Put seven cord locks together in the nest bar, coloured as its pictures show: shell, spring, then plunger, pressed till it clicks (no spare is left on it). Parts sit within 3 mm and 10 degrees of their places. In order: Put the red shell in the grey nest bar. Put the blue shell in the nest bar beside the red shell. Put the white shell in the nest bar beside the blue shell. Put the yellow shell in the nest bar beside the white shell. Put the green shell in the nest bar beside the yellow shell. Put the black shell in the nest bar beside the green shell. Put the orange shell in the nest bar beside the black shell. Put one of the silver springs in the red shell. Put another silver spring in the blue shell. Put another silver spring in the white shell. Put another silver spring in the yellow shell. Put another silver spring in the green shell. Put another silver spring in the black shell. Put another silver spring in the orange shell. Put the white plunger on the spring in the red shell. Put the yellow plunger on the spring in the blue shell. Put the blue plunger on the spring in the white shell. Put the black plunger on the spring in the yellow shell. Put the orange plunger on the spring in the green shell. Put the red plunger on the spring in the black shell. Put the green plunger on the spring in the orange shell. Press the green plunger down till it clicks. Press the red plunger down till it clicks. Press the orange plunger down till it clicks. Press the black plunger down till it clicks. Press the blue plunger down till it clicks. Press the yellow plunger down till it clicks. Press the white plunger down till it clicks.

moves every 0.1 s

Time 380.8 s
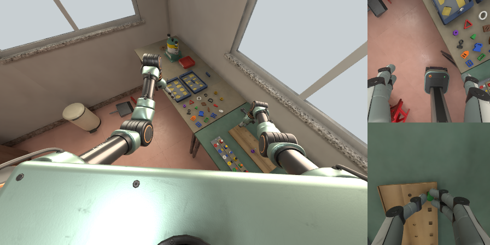C562 R612705350505600503585494552005t500488646i512509647m488512648e585610280 L468650372500600500600500494126t500575645i512426647m488426647e458608294

R499481492
R498480481
R498484468
R497490455500499500500
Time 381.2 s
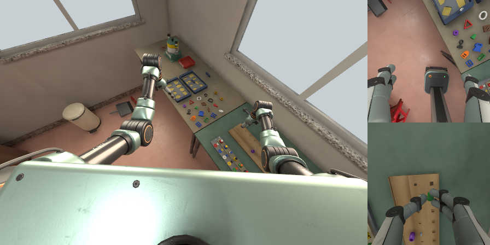C562 R611697343505600503585494552005t500488646i512509647m488512648e588618267 L468650372500600500600500494126t500575645i512426647m488426647e458608294

R495496445
R495499441
R496500443
R496500443500499501500
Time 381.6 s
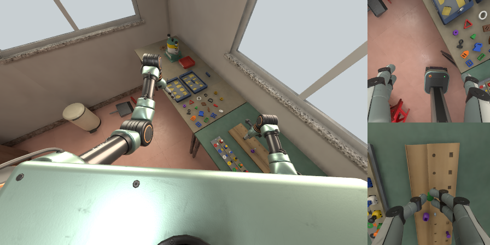C562 R610697321505600503585494553005t500488646i512509647m488512648e594623241 L468650372500600500600500494126t500575645i512426647m488426647e458608295

R495499444
R495499443500499500500
R496500442
R496500442500499500500
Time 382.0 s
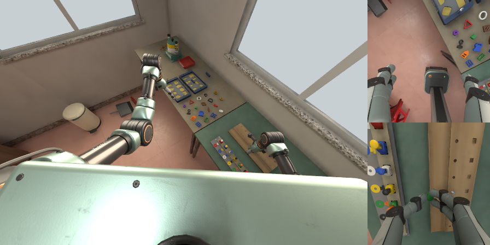C562 R608697301505600504584494554005t500488646i512509647m488512648e601618219 L468650372500600500600500494126t500575645i512426647m488426647e457608295

R496499442
R496499443
R496500446
R496500448499499501500
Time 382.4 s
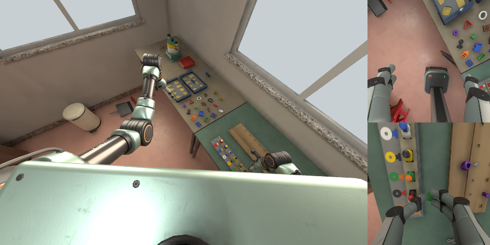C562 R606697277505600504584494554005t500488646i512509647m488512648e610604201 L468650372500600500600500494126t500575645i512426647m488426647e457608295

R496500457
R497502467
R498503479
R499502488
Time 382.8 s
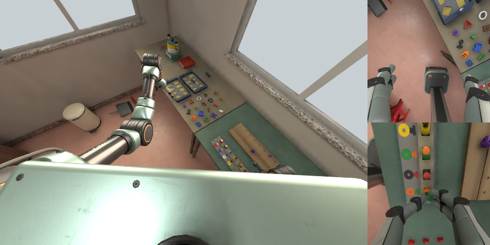C562 R605698261504600503583495555005t500488646i512509647m488512648e614594194 L468650372500600500600500494126t500575645i512426647m488426647e457608295

R499501494
hold
R499500499
hold
hold
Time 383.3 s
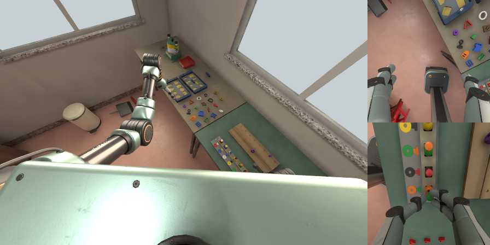C562 R605699259504600503583495555005t500488646i512509647m488512648e614594193 L468650372500600500600500494126t500575645i512426647m488426647e457608295

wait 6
R499500500
hold
hold
hold
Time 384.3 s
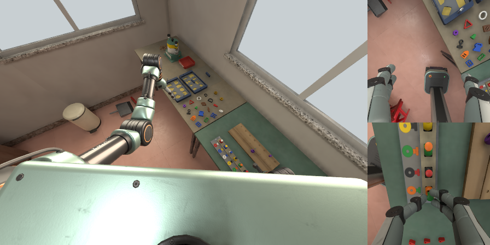C562 R605699259504600503583495555005t500488646i512509647m488512648e613595193 L468650372500600500600500494126t500575645i512426647m488426647e457608295

R499501499
R499504499
R499506500
R499506499
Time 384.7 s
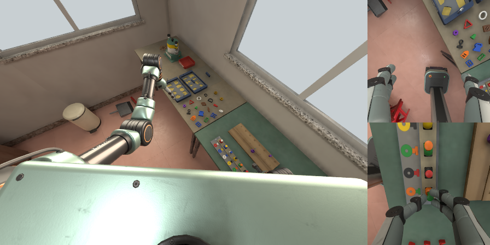C562 R605701259504600503583495555005t500488646i512509647m488512648e611597193 L468650372500600500600500494126t500575645i512426647m488426647e457608295

R499504499
R500502499
hold
hold
